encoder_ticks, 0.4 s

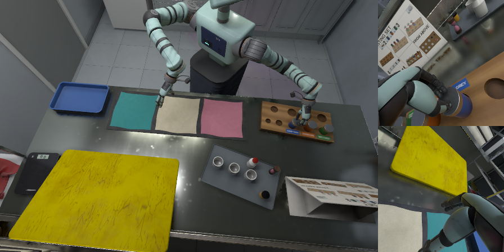R joints 117 28 -90 82 -130 86 -120, 557 60 194, 0 0 -100, 100 0 0, 81, tips 13 -10 103, 18 89 104, 3 90 105. L joints -38 31 75 118 91 -99 34, 96 649 85, 0 1 -100, -69 -72 0, 13, tips 12 -27 104, 18 -53 105, 3 -52 104. Torso joints 228. Base. Camera 906 530 1055, -33 -29 -90, -68 73 1
3380,2363,1019,2985,572,3024,678,81,13,-10,103,18,89,104,3,90,105,1612,2397,2905,3391,3082,926,2440,13,12,-27,104,18,-53,105,3,-52,104,228,0,0,2048

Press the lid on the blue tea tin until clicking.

3381,2358,1019,2978,574,3025,674,81,13,-10,103,18,89,104,3,90,105,1627,2386,2891,3382,3062,933,2424,14,13,-24,105,17,-53,106,3,-54,105,227,0,0,2048
